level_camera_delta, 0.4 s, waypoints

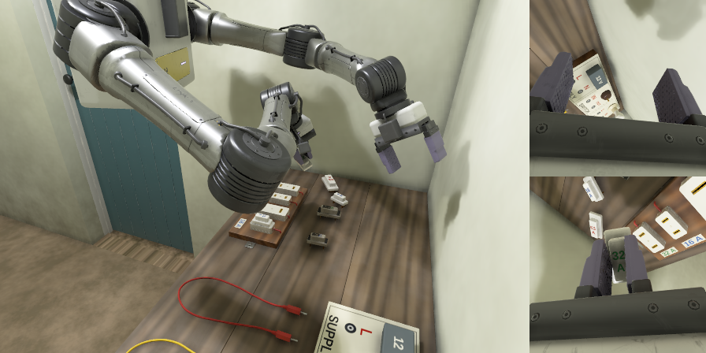R 97 364 786, 37 90 21, -84 43 -34, 17. L 297 283 585, 42 83 -38, 56 -56 -60, 86. Base. Camera 570, 0 48 88, 100 1 0

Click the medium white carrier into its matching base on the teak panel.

R476536573458461490483 L500500500 B500500500
